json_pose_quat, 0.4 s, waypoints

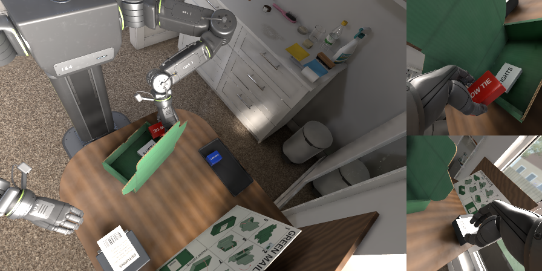R 539 -247 191, 20 16 -97, 75 61 26, 24, tips 13 21 104, 17 57 105, 4 57 105, -10 58 102, -23 60 92. L 398 139 106, -11 2 -99, -99 8 11, 45, tips 13 -8 105, 18 -66 105, 3 -66 105, -11 -66 102, -23 -63 91. Base. Camera 747 -154 888, -26 45 -86, 60 77 22
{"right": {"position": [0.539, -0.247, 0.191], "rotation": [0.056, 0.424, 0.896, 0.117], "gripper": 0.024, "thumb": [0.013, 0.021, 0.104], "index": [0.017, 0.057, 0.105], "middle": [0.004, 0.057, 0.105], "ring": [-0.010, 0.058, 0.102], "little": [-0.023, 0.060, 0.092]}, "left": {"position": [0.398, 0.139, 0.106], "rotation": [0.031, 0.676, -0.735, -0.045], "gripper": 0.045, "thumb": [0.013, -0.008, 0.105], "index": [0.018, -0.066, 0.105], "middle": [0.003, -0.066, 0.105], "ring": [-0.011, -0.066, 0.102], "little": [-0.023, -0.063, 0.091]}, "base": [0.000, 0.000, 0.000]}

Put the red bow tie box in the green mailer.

{"right": {"position": [0.538, -0.248, 0.191], "rotation": [0.056, 0.424, 0.896, 0.118], "thumb": [0.013, 0.021, 0.105], "middle": [0.004, 0.058, 0.105], "ring": [-0.010, 0.059, 0.102]}, "left": {"position": [0.437, 0.005, 0.099], "rotation": [0.004, 0.761, -0.649, -0.006], "gripper": 0.030, "thumb": [0.012, -0.022, 0.104], "index": [0.017, -0.059, 0.105], "middle": [0.004, -0.062, 0.105], "ring": [-0.010, -0.064, 0.102], "little": [-0.023, -0.062, 0.091]}}
